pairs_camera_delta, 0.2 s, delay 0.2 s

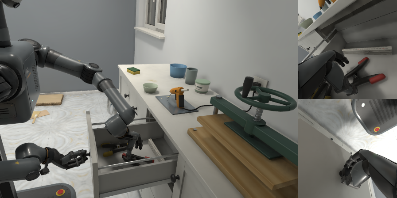R -289 249 891, 86 -22 46, -17 73 67, 25, tips 17 24 124, 25 67 125, 6 64 125, -14 58 121. L -71 254 973, 3 93 36, -42 34 -84, 74, tips 17 -1 124, 28 -92 125, 6 -92 125, -17 -93 121. Camera 689, 6 -91 -40

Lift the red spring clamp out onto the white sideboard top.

R: position x=-4 y=+1 z=+0 rotation rx=-0.1 ry=+0.0 rz=+0.0 grip=-14 thumb thumb_x=+4 thumb_y=+36 thumb_z=-14 index index_x=-2 index_y=-22 index_z=-8 middle middle_x=+0 middle_y=-11 middle_z=-5 ring ring_x=+0 ring_y=+0 ring_z=+0 | L: position x=-5 y=+23 z=+13 rotation rx=+0.0 ry=+0.1 rz=+0.0 grip=-12 thumb thumb_x=+0 thumb_y=-11 thumb_z=+0 index index_x=+0 index_y=+6 index_z=+0 middle middle_x=+0 middle_y=+5 middle_z=+0 ring ring_x=+0 ring_y=+5 ring_z=+0
